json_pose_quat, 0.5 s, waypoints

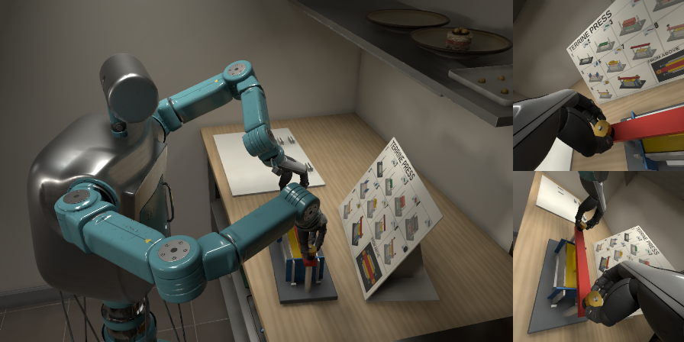R 564 -111 158, 0 -1 -100, 44 90 -1, 24, tips 15 27 124, 24 67 125, 6 66 125. L 508 134 156, 0 1 -100, -77 -64 -1, 25, tips 16 -25 124, 24 -66 125, 7 -65 125. Base. Camera 545 -1025 893, -11 86 -50, 99 12 0
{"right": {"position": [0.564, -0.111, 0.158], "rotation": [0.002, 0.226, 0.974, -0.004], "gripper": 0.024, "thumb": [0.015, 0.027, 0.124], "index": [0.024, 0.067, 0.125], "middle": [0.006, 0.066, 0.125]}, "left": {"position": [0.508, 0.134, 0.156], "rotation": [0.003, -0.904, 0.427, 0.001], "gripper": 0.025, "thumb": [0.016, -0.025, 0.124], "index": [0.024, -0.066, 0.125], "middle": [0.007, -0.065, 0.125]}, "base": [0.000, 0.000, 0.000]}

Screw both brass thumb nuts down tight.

{"right": {"rotation": [0.002, 0.647, 0.763, 0.000], "gripper": 0.009, "thumb": [0.016, 0.042, 0.120], "index": [0.023, 0.059, 0.123], "middle": [0.006, 0.059, 0.123]}, "left": {"rotation": [0.000, -0.610, 0.792, 0.002], "gripper": 0.010, "thumb": [0.015, -0.039, 0.121], "index": [0.023, -0.061, 0.124], "middle": [0.006, -0.057, 0.122]}}
